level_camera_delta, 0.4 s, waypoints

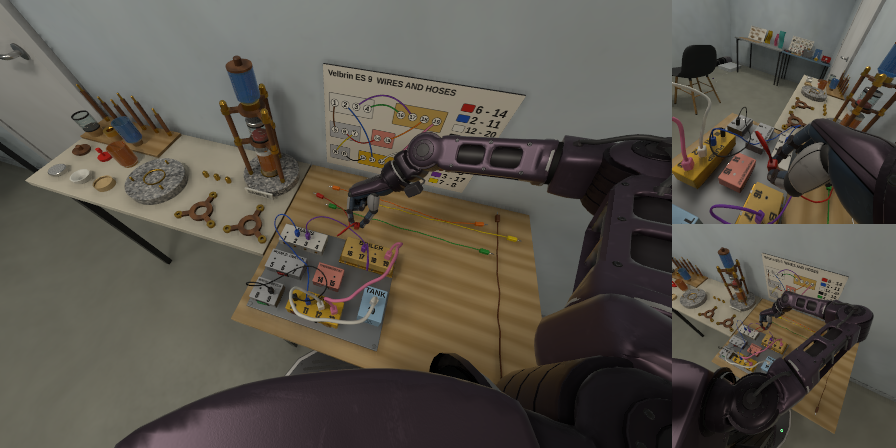R 47 460 302, -15 90 -41, -94 1 35, 2, tips 15 28 104, 19 46 106, 6 37 53, -8 35 47, -18 35 43. Base. Head -5 57. Camera 644, 0 84 54, 100 0 0

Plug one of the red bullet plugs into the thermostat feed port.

R445561459467460506498t503514495i497484493m500500500r500500500l500500500 B500500500 E499500
